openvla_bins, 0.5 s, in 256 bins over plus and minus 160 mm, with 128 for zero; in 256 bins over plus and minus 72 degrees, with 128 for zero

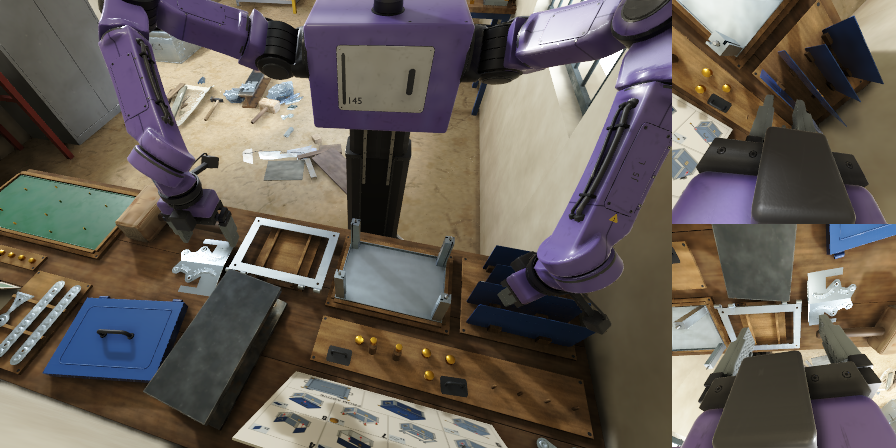R -265 26 663, 4 62 78, -99 -8 12, 94. L 349 138 619, 9 44 90, 92 -37 9, 30. Base. Camera 765, -4 -62 -78

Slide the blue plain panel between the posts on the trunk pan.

128 128 128 128 128 128 255 166 146 136 108 88 73 81 128 128 128
